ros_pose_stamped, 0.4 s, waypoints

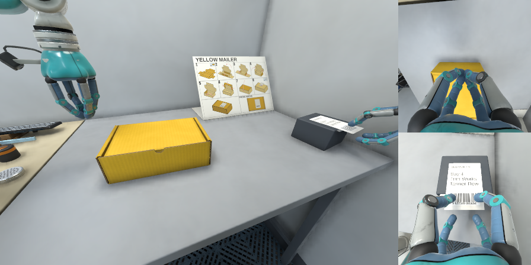R 521 -464 901, 65 35 -67, -9 -84 -53, 49, tips 0 -31 123, 32 0 123, 0 31 123, -32 0 123. L 480 272 968, -1 3 -100, 49 87 2, 0, tips 0 6 124, 8 0 124, 0 -6 125, -7 0 125. Base. Head 0 29. Camera 168 0 1084, 88 0 -48, 0 -100 0
right_pose: {position: {x: 0.5206, y: -0.4643, z: 0.9011}, orientation: {x: -0.904, y: 0.139, z: -0.322, w: 0.244}}
right_gripper: {position: 0.0487}
right_thumb: {thumb_x: 0.0000, thumb_y: -0.0306, thumb_z: 0.1231}
right_index: {index_x: 0.0315, index_y: 0.0000, index_z: 0.1233}
right_middle: {middle_x: 0.0000, middle_y: 0.0315, middle_z: 0.1231}
right_ring: {ring_x: -0.0318, ring_y: 0.0000, ring_z: 0.1231}
left_pose: {position: {x: 0.4803, y: 0.2715, z: 0.9681}, orientation: {x: -0.251, y: -0.968, z: -0.014, w: 0.008}}
left_gripper: {position: 0.0000}
left_thumb: {thumb_x: 0.0000, thumb_y: 0.0065, thumb_z: 0.1243}
left_index: {index_x: 0.0079, index_y: 0.0000, index_z: 0.1241}
left_middle: {middle_x: 0.0000, middle_y: -0.0061, middle_z: 0.1249}
left_ring: {ring_x: -0.0070, ring_y: 0.0000, ring_z: 0.1254}
base: {forward: 0.0000, left: 0.0000, turn_left: 0.000}
head: {pan: 0.001, tilt: 0.500}

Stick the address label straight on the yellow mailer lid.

right_pose: {position: {x: 0.5324, y: -0.4573, z: 0.8997}, orientation: {x: -0.904, y: 0.138, z: -0.324, w: 0.243}}
right_gripper: {position: 0.0339}
right_thumb: {thumb_x: 0.0000, thumb_y: -0.0226, thumb_z: 0.1231}
right_index: {index_x: 0.0238, index_y: 0.0000, index_z: 0.1233}
right_middle: {middle_x: 0.0000, middle_y: 0.0237, middle_z: 0.1231}
right_ring: {ring_x: -0.0241, ring_y: 0.0000, ring_z: 0.1231}
left_pose: {position: {x: 0.4804, y: 0.2717, z: 0.9681}, orientation: {x: -0.251, y: -0.968, z: -0.014, w: 0.008}}
left_thumb: {thumb_x: 0.0000, thumb_y: 0.0010, thumb_z: 0.1217}
left_index: {index_x: 0.0006, index_y: 0.0000, index_z: 0.1207}
left_middle: {middle_x: 0.0000, middle_y: 0.0018, middle_z: 0.1200}
left_ring: {ring_x: 0.0020, ring_y: 0.0000, ring_z: 0.1205}
base: {forward: 0.0000, left: 0.0001, turn_left: -0.001}
head: {pan: -0.001, tilt: 0.500}
